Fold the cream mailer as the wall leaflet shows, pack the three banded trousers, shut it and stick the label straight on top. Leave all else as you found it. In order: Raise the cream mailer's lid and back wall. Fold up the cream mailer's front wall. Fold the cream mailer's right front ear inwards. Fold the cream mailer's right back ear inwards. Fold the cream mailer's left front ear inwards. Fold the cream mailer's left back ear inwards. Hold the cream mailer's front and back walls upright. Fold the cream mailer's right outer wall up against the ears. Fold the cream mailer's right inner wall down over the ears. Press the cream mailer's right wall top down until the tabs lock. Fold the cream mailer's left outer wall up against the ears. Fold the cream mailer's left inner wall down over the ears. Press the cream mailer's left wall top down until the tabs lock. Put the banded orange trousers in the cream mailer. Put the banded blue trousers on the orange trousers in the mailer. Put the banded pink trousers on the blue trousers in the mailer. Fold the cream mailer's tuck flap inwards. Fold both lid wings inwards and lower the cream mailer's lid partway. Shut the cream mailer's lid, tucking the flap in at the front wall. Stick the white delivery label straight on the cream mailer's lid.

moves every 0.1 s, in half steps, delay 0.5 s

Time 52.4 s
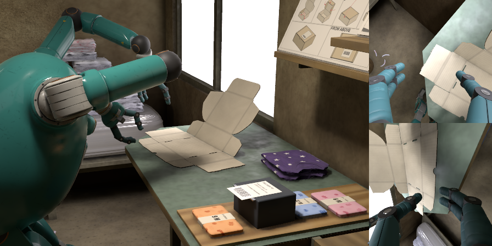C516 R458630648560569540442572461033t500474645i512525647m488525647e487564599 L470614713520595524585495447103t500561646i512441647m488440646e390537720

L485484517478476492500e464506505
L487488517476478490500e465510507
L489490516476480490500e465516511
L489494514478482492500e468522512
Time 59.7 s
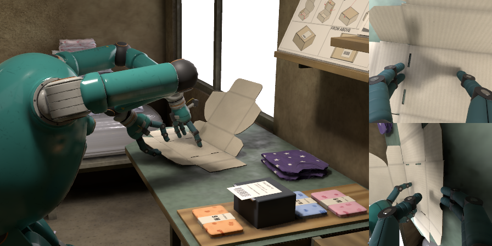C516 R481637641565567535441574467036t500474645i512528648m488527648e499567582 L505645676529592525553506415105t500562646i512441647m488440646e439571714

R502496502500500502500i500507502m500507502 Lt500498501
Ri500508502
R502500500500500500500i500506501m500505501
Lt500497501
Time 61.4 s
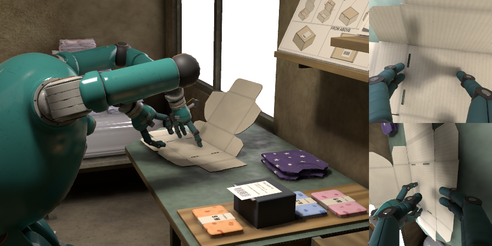C516 R483634641559574531435567464033t500474645i512525647m488525646e501563577 L505645676529592525553506415104t500562646i512441647m488440646e439570714

R518512509
R523504512502500498500
R521502512506500489500 Lt500496501
R518500509509500482500
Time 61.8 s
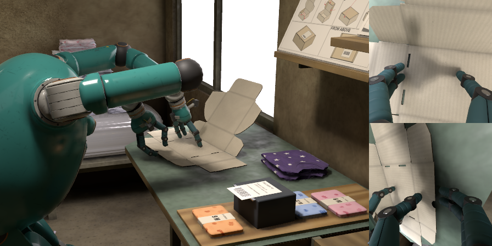C516 R479642639542588522422547458033t500474645i512525647m488525646e502567574 L505645676530592525553506415104t500561646i512441647m488440646e439571714

R514500508512500477500
R513500506514502475500
R511498506514502475500m500497501
R511496506514500475500i500495501m500496501
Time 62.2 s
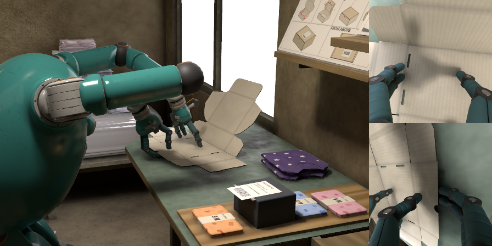C516 R482643641543587523423549459033t500474645i512525646m488525646e503568574 L505645676529592525553506415104t500561646i512441647m488440646e439571714

R513492506512500479500m500494500e493496516
R513488506511502484500i500492500m500492500
R516482507508502486500i500490499m500490499
R514480508504502491500i500489499m500489499
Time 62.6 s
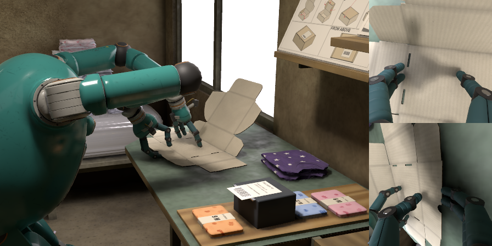C516 R482642641556577530432563463038t500474645i512529647m488529647e501569577 L505645676529592525553506416104t500561646i512441647m488440646e439571714

R518478509i500488498m500489498
R520480510502502498500i500488498m500489498
R523480512500502502500i500489498m500490498
R525482512499500504500m500491498
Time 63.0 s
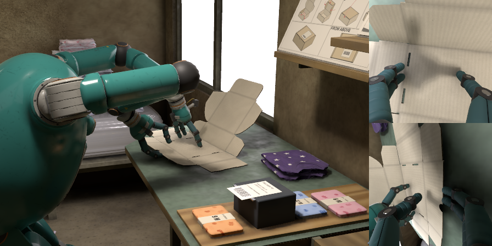C516 R483639641563570534439572467039t500474645i512531648m488530648e500568580 L505645676529592525553506416104t500561646i512441647m488440646e439571714

Ri500493498m500493499
R513498506i500495499m500496500
Ri500497499m500498500
Ri500499500m500499500
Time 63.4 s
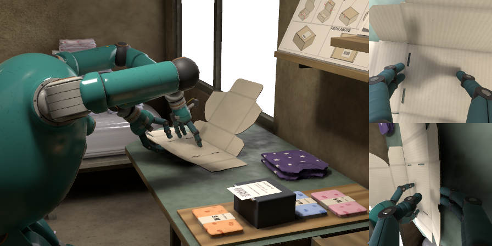C516 R484634642563570533438571467033t500474645i512524647m488524646e500565579 L505645676529592525553506416104t500561646i512441647m488440646e439571714

R506500501500502500500m500500501
R515508493499500504500i500501500m500501500 Lt500496500
R527518483496498509500i500501500m500501500
R534518477494500511500i500501500m500501500e514496457
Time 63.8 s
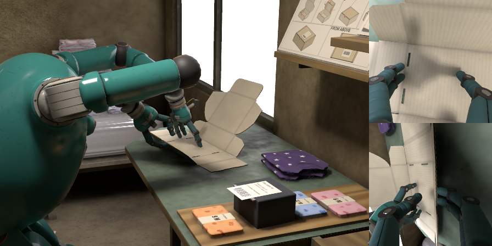C516 R486633643562571533438570466029t500474645i512520646m488520646e501564577 L505645676529592525553506415104t500561646i512441647m488440646e439571714

R535512479494500511500
R534496485494500511500
R535484493494500511500i500499500m500499499 Lt500496502
R542474506494500511500
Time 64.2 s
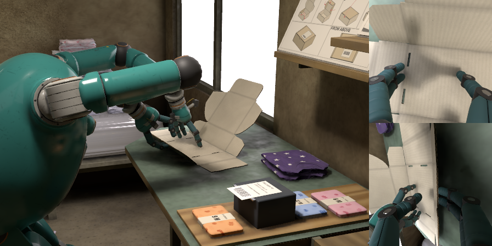C516 R488635641559574532435567465032t500474645i512523646m488523647e503565573 L505645676529592525553506415104t500561645i512441647m488440646e439571714

R546474518492500512500
R552480525494500511500i500496500m500495499 L492522502t500494502
R554488526494500511500i500495499e499492496 Lt500493502
R552500527494500511500m500494499e499498504
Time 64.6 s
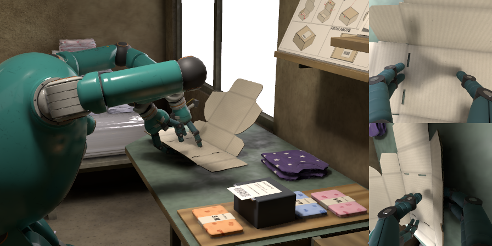C516 R494636637552580529429559461035t500474645i512526647m488527647e505562564 L505645676529592525553506415105t500562644i512441647m488440646e439571714

R548510525494500511500i500494499e500506508 Lt500493502
R541514521495500507500m500493499
R534516516498502502500 Lt500493502
R525518512i500495499m500493499 Lt500493501
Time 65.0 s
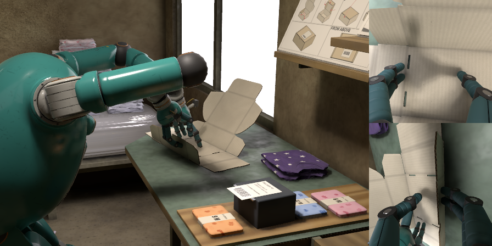C516 R504632642544586524424550458036t500474645i512527647m488528647e505560562 L505645676529592525553506415105t500563645i512441647m488440646e439571714

R518516509500500500500
R518514507m500493499 Lt500492501
R513510506
R500498498
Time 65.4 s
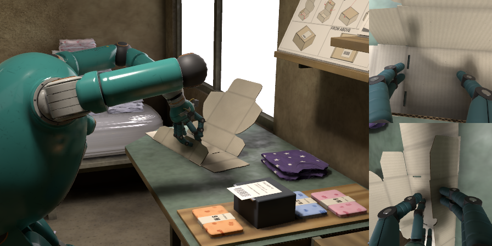C516 R511635645538590521421544457034t500474645i512524647m488526647e505562564 L505645675529592525552506415105t500562646i512441647m488440646e439570714

R484486489m500493499
R468484480i500498500
R458490471i500502500
R458512453502500508500i500503501m500498500
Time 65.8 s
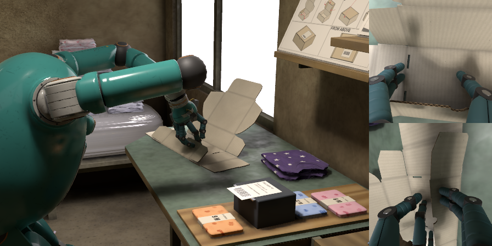C516 R512635646537591520421542456034t500474645i512524646m488526646e505563564 L505645675529592525553506415104t500561645i512441647m488440646e439571714

R469532435504498522500m500500501e513514428
R499538431515492546500i500502500m500503501e513530377 Lt500492502
R526534436529486568500m500504501e503548345
R545528447536486570500i500501500m500504500e491560359
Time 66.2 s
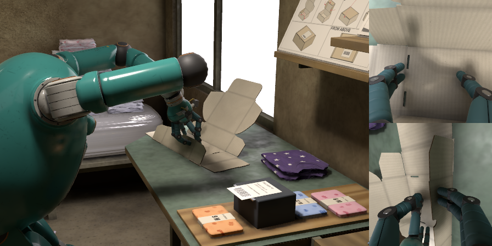C516 R505632642538590521421543457030t500474645i512522646m488520645e505560561 L505645675529592524552506415104t500561645i512441647m488440646e439570714

R551520460539488566500m500503500e487574399
R542514474532492549500
R522506490517496523500
hold
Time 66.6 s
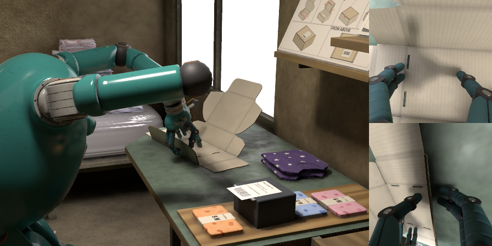C516 R503640627507594532413521455032t500474645i512524646m488522646e507567537 L505645675529592524552506415104t500562645i512441647m488440646e439570714

hold
hold
R502502500
R506500501t500495500i500504500m500504500 L491524504506502509500
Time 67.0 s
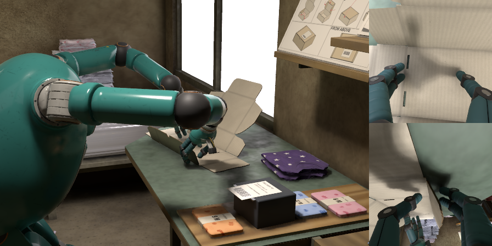C516 R510643621473582551412500452033t500474645i512525647m488525646e505579522 L505645675529592524552506415104t500561646i512441647m488440646e439571714

R528492509500496500500i500505500m500505500 L491526506503502507500
R548486517500492500500t500501500i500499500m500499500 L491526506501502506500
R545486524t500503500m500498500 L491526504503502506500
R532488530498498502500t500504500i500496500m500499500 Lm500500501
R522490541495500507500t500505500i500495500 Lt500493501
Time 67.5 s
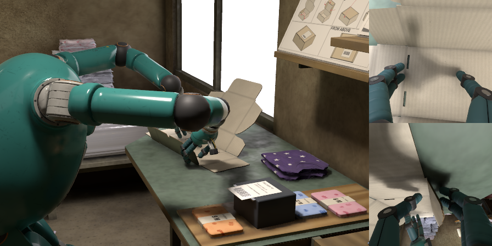C516 R510643621473582551412500452034t500474645i512525647m488525646e505579523 L505645675529592524552506415104t500561646i512441647m488440646e439571714

R512494551490500514500t500506498i500495498m500493498
R497498558488500521500t500516494i500488496m500484496 Lt500494501
R483502560485500527500t500519493i500485495m500480495 Lm500501501
R469508553483500528500t500517493i500486496m500483495
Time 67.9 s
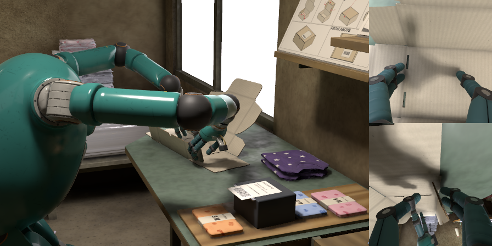C516 R518640625470582549414500449037t500473645i512526647m488529647e507580530 L505646675531593522552503415104t500561646i512441647m488440646e438571715

R458512545483500526500t500512496i500489497m500488497 Lt500495501
R457512531486500521500t500509497i500491498m500491498 Lm500501501
R463512519491500516500t500507498i500492498m500492499
R473512509494502509500t500505499i500493499m500494499 Lt500495501m500501501
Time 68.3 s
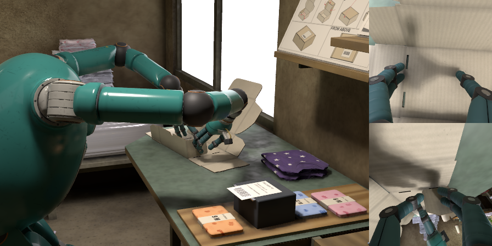C516 R519639635460581543415485449017t500485642i512517644m488521645e508582548 L505646675531592523552504415103t500560646i512441647m488439646e438571715

R482510503497500505500t500501502i500497501m500498501
R492504502t500486507i500509504m500510505
R502502500502500500500t500487506m500512505
R529492492506502489500 Lt500496501
